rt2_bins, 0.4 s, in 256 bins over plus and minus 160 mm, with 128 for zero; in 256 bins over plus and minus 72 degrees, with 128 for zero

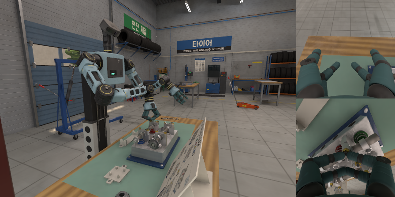R 438 -70 141, 19 -14 -97, 61 79 1, 3, tips 19 -9 109, 19 10 109, -19 4 106, -19 -4 106. L 592 203 245, 70 3 -71, 2 -100 -2, 112, tips 19 66 131, 19 -66 131, -19 -22 132, -19 23 131. Base. Camera 806 -949 463, -40 90 -17, 91 41 -1

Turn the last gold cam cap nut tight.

0 114 124 128 128 129 42 255 128 128 128 128 128 128 128 128 128 128 128 128 128 128 128 128 128 128 0 128 128 128 128 128 128 128 128 128 128 128 128 128 128 128
